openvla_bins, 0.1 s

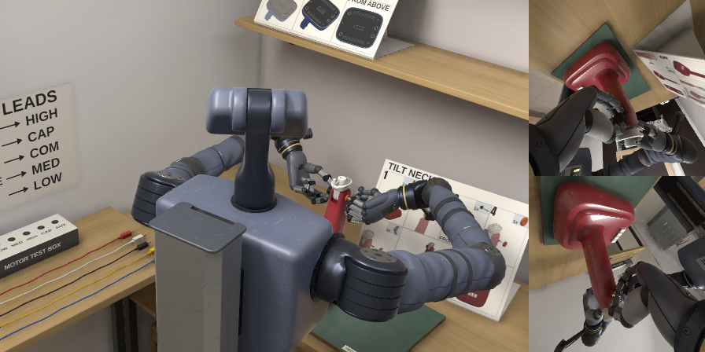R 213 57 1744, -72 -36 60, -60 75 -27, 3, tips 17 33 106, 19 59 108, 7 44 74, -10 40 66, -22 38 60. L 168 34 1783, 72 36 -59, 18 -92 -34, 17, tips 15 -32 123, 24 -63 125, 6 -64 124, -10 -40 62, -21 -39 56. Base. Camera 1110, 5 -88 -47

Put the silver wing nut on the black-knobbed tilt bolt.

128 128 128 101 114 151 0 129 131 127 129 125 126 128 128 127 128 128 127 128 128 127 128 128 128 156 142 105 4 128 128 128 128 128 128 128 128 128 128 128 127 128 128 128 128 128 128
